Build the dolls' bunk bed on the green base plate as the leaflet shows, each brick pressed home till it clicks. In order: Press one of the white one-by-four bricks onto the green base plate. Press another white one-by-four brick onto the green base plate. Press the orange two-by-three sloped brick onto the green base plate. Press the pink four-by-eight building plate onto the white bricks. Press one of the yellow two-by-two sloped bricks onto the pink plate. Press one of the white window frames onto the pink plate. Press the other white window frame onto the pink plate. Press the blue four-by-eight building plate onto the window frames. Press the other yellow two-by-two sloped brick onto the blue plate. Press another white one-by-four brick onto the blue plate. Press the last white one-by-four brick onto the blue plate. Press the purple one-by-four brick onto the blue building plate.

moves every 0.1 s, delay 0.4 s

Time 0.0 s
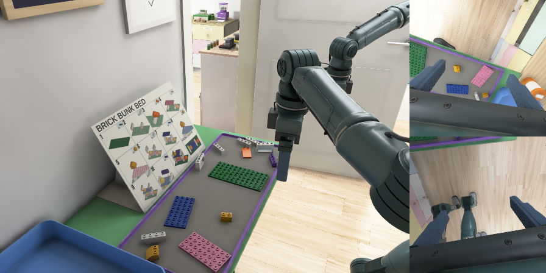C530 R599617483500600501533500595110e665538510 L542602394499600499468499405110e562565323

hold
B502498499
B506495497
B512489494
B519483490
B525478487
B529473485
B533470483
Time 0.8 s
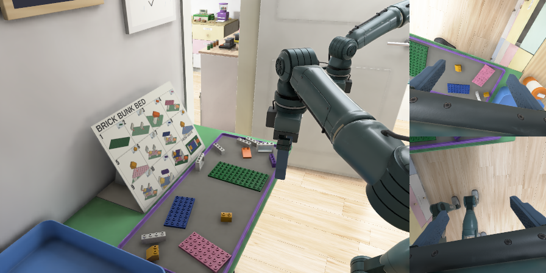C530 R598616487500600501533499594110e665538512 L540602397499600500467499406110e560565327

B536467482
B539464480
B540463479
B541463479
